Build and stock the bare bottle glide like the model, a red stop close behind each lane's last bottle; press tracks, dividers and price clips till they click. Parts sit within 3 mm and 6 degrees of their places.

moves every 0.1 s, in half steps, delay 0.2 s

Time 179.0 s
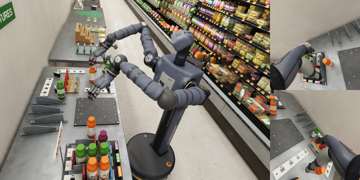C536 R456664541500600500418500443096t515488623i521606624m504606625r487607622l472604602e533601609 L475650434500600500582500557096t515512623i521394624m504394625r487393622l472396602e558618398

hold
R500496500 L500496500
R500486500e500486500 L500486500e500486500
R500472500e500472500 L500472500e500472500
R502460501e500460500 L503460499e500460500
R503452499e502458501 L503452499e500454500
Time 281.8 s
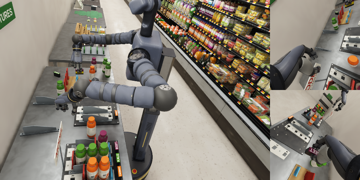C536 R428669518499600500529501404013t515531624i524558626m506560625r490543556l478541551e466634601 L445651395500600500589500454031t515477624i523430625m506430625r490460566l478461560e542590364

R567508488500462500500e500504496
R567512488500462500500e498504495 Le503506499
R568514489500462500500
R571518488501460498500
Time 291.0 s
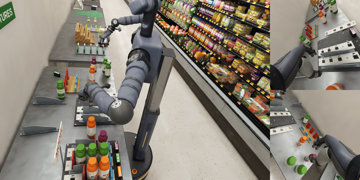C536 R456652608500600499417500445032t515523624i524570626m506570625r490540566l478539559e550583633 L455684449500600500554500416062t515491624i523415625m506415625r490460566l478461560e506612363

R499500508500524500500
R500502504502516501500
R500500500502508501500
hold
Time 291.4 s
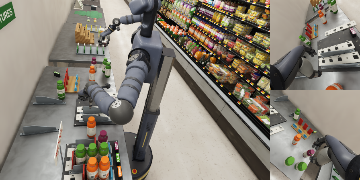C536 R455651611500600499408500461032t515523624i524570626m506570625r490540566l478539559e552578631 L455684449500600500554500416062t515491624i523415625m506415625r490460566l478461560e506612363

R500500500
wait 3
R500500500 B500500495
B500500481
B500500462
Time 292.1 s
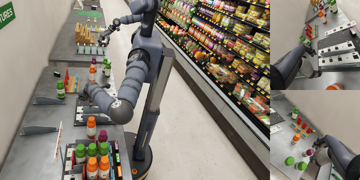C536 R455651611500600500407500462032t515523624i524570626m506570625r490540566l478539559e552578631 L455684449500600500554500416062t515491624i523415625m506415625r490460566l478461560e506612363

R503500503 B500500447
L500498504 B500500442
B500500447
B500500461
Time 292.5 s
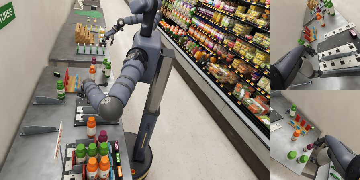C536 R469651620500600500404500473032t515523624i524570626m506570625r490540566l478539559e570578628 L450684460500600500544500410062t515491624i523415625m506415625r490460566l478461560e487612369

B500500480
hold
R497500497 L500502496
hold
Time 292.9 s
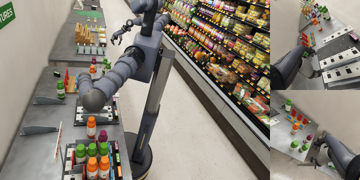C536 R482651627500600499401499483032t515523624i524570626m506570625r490540566l478539559e580578626 L447684470500600500535500406062t515491624i523415625m506415625r490460566l478461560e477612374

hold
hold
L506514520500502500500
L513530543500506500500
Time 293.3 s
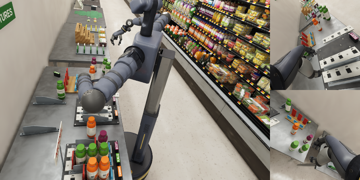C536 R481651627500600500402500483032t515523624i524570626m506570625r490540566l478539559e580578626 L447684469500600500535500406062t515491624i523415625m506415625r490460566l478461560e478612374

L519546565500510500500
L524552579500510500500
L527554587500510500500
L531554588500510500500
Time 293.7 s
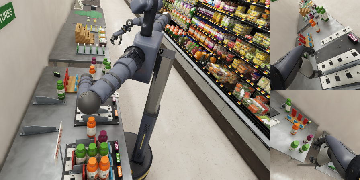C536 R481651627500600500402500483032t515523624i524570626m506570625r490540566l478539559e580578626 L450691479500600500530500405062t515491624i523415625m506415625r490460566l478461560e468625382

L531552588500508500500
L531548586502506501500
L533546587502506501500e479574581
L536544591499506502500e482570588
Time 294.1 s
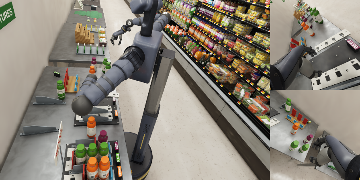C536 R481651627500600500402500483032t515523624i524570626m506570625r490540566l478539559e580578626 L456703498501600500524499403062t515491624i523415625m506415625r490460566l478461560e460643398

L535540593499504502500e490566592
L539538590500504500500e497562589
L536538582502506501500e503552580
L530538570502506501500e506540570
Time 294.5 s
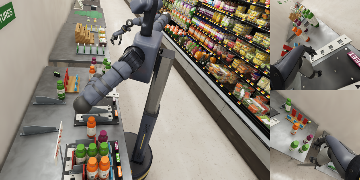C536 R481651627500600500402500483032t515523624i524570626m506570625r490540566l478539559e580578626 L464712518500600499520499402062t515491624i523415625m506415625r490460566l478461560e458657417

L521532547502508501500
L511522525502508501500
L504512511500506500500
L501506503
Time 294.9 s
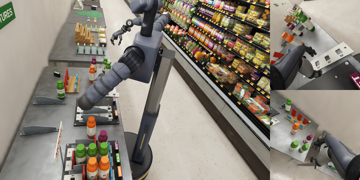C536 R481651627500600500402500483032t515523624i524570626m506570625r490540566l478539559e580578626 L469719531500600500515500401062t515491624i523415625m506415625r490460566l478461560e458663428

hold
L500500500
hold
hold
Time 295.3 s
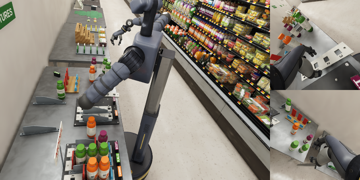C536 R481651627500600500402500483032t515523624i524570626m506570625r490540566l478539559e580578626 L470721532500600500513500401062t515491624i523415625m506415625r490460566l478461560e458663429

hold
L500504500
L500510500
L500512500
L500512500
L500512500
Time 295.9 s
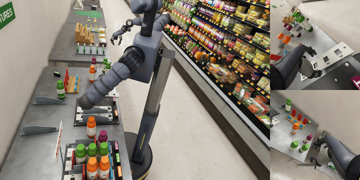C536 R481651627500600500402500483032t515523624i524570626m506570625r490540566l478539559e580578626 L469722532500600500513500401062t515491624i523415625m506415625r490460566l478461560e459663429

L500512500503500499500
L500512500
L499512497500500500500
L500510500
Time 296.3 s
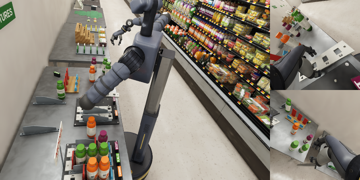C536 R481651627500600500402500483032t515523624i524570626m506570625r490540566l478539559e580578626 L469725532500600501513501401062t515491624i523415625m506415625r490460566l478461560e460664429

L500510500
L500512500
L500510500
L500506500
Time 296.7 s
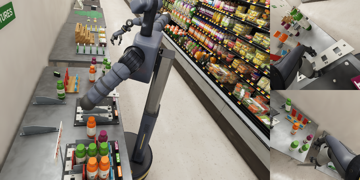C536 R481651627500600500402500483032t515523624i524570626m506570625r490540566l478539559e580578626 L469727532500600500513500401062t515491624i523415625m506415625r490460566l478461560e460665429

hold
hold
Lt500493500i500506500m500505500
Li500510500
Li500505500
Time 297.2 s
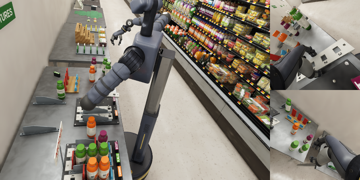C536 R481651627500600500402500483032t515523624i524570626m506570625r490540566l478539559e580578626 L469728532500600501513501401060t515491624i523415625m506416625r490460566l478461560e461665429

Lt500500501i500501500m500505500
Lt500497500i500501500m500501500
Lt501483498i500509499m500507499r500499498l501500498
Lt502469494i499516498m500513497r500500497
L499502497t503462490i499519496m499517495r500500497l501500497
Lr500500497
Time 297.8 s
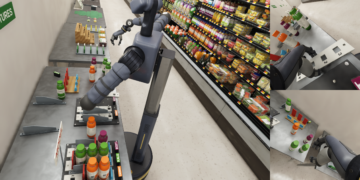C536 R481651627500600500402500483032t515523624i524570626m506570625r490540566l478539559e580578626 L469728532500600500513500401051t515486624i524421625m506420625r490460565l479461558e460665429

Lt503462489i498521496m499519495r500500497l501500497
Lr500500497
Lt503463490i498520496m500518495r500500497l500500498
Lt503465491i498519497m500517496r500500497l500500498
